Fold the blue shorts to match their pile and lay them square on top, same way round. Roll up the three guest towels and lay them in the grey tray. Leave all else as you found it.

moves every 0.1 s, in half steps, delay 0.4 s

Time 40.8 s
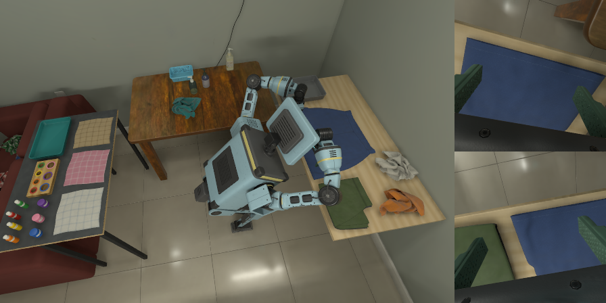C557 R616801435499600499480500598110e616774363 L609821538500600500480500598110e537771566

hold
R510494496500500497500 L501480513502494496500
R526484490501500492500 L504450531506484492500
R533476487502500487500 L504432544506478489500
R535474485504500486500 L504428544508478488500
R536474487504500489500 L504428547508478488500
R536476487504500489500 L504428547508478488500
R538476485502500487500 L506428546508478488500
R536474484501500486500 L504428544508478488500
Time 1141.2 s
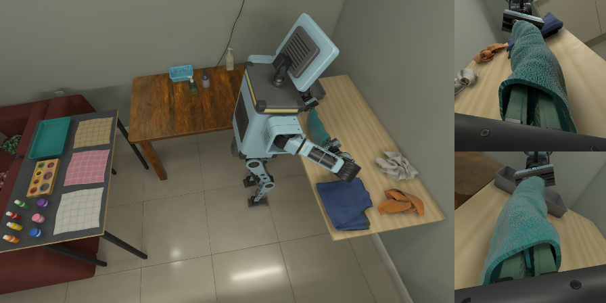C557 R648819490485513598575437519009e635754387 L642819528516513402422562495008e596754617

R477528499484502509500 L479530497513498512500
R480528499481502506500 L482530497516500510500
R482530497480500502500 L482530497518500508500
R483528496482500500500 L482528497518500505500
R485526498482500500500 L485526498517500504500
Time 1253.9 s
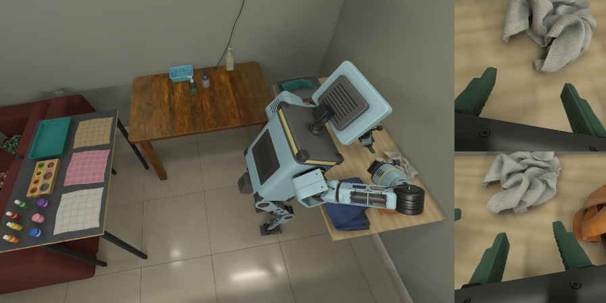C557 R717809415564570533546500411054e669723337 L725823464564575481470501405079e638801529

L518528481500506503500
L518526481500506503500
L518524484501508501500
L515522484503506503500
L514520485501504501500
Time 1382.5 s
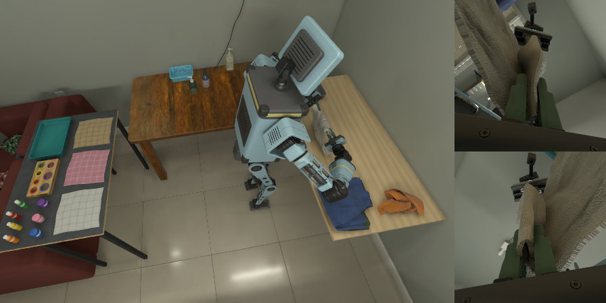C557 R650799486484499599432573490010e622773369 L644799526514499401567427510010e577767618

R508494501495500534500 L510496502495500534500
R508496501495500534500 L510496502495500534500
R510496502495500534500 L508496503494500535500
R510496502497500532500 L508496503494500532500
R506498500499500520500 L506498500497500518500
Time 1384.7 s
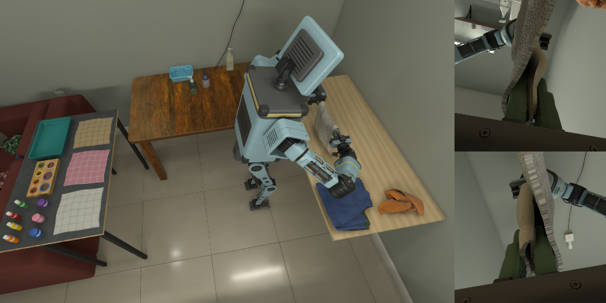C557 R657797487485497599401496485010e629766372 L651797527515497401599504515010e584762616

R511498501497500530500 L510496502495500531500
R510498499497498530500 L508498503495502531500
R508498501495498531500 L510500502497502530500
R510498502495498531500 L510498502495500528500
R510498502495500528500 L507498502494500529500
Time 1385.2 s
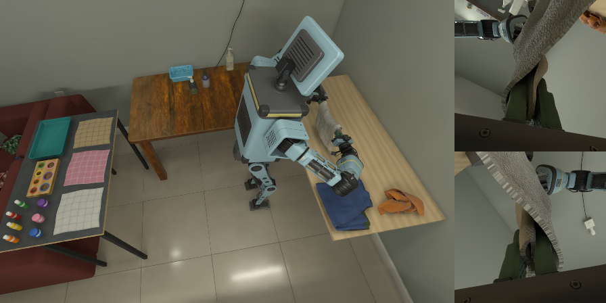C557 R660796487485497599407466485010e632762374 L654796528515496401593534513009e587760615

R508498501495500528500 L508498503497502530500
R508498501495498528500 L510498502497502530500
R508498501495498528500 L510500502495500528500
R508498501495500528500 L510500502495500528500
R508498501497500527500 L508498501497502527500
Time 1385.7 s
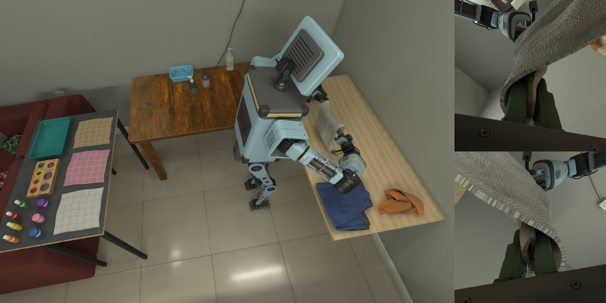C557 R663796488485497599420441486010e634760376 L656796528515496401580559510009e590758615

R510498499497498527500 L507498502497502527500
R508500501497498527500 L508498503497500527500
R508500501496500525500 L508498503496500525500
R508498501496500525500 L507500502496500525500
R508498501497498524500 L508500501496502525500
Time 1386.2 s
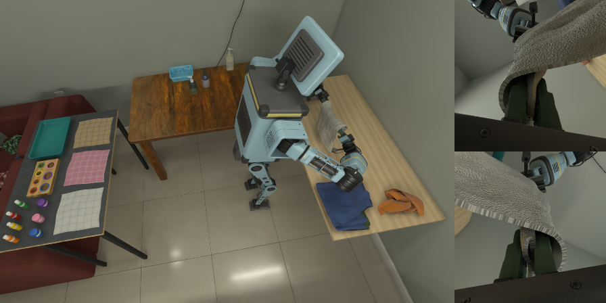C557 R665795488485497599438422488010e636758377 L659795528515496401563578507009e592757613

R508500501497498524500 L510498502497502524500e513488494
R508500501497500524500 L508500503497500524500e512488495
R508498501497500524500 L507498502497500524500
R506500500496500522500 L507500502497502524500
R507498502497498521500 L507498502496502522500
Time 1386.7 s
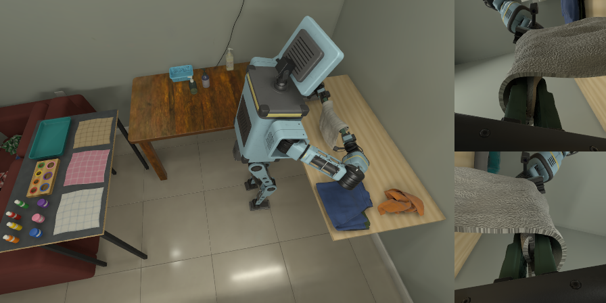C557 R667795488485497599461408491010e638756380 L661795529515496401540592502009e595755612

R508500501497498521500 L507500502497500521500
R508500501497500521500 L507500502497500521500
R506498500497500521500 L507500502497500521500
R506500500497500521500 L507500502497502521500
R507500499496498520500e506488510 L507500502496502520500
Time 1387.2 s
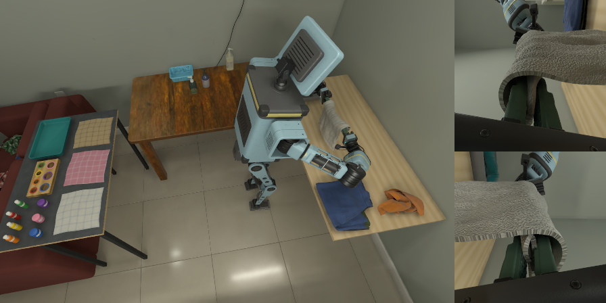C557 R669795489485497599479402494010e639754381 L663794529515496401522598500009e597753611

R507500499497498518500 L507500502497500518500
R507498502497500518500 L506500500497500518500
R506502500497500518500 L504500502497500518500
hold
L501500501
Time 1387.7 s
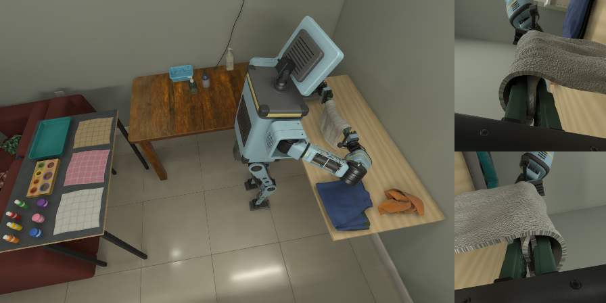C557 R671795489485497599498400497010e640753383 L665795529515496401503600497009e599752609

hold
hold
hold
hold
hold
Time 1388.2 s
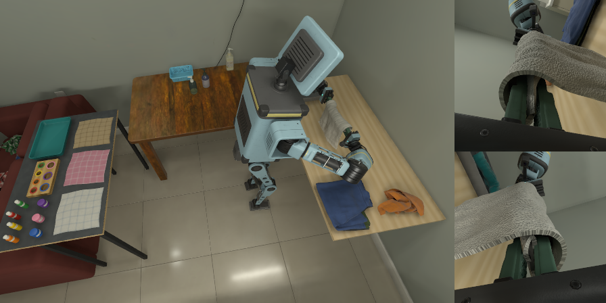C557 R673795489485497599509400498010e641752385 L666794530515496401492600495009e600752609

hold
hold
hold
hold
hold
